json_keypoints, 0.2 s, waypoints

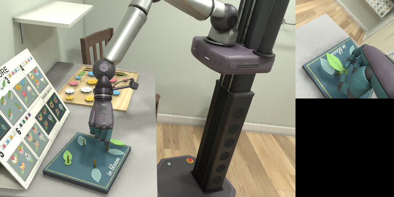R 600 275 880, -1 -1 -100, 19 98 -1, 6, tips 18 32 107, 18 60 108, 6 45 63, -10 43 56, -22 42 51. Base. Camera 743 955 1429, -33 -82 -48, -94 31 11
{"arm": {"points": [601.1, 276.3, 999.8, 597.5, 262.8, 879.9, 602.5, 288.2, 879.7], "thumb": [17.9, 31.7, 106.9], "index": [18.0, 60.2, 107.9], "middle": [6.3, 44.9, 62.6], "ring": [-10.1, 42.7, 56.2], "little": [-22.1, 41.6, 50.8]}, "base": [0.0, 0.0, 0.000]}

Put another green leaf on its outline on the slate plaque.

{"arm": {"points": [601.9, 278.0, 998.1, 599.0, 267.6, 878.2, 602.9, 287.2, 878.1], "thumb": [18.1, 38.9, 103.2], "index": [19.6, 51.6, 103.2], "middle": [6.3, 45.0, 62.6], "ring": [-9.6, 41.5, 57.3], "little": [-21.5, 41.7, 51.3]}, "base": [0.0, 0.2, 0.000]}
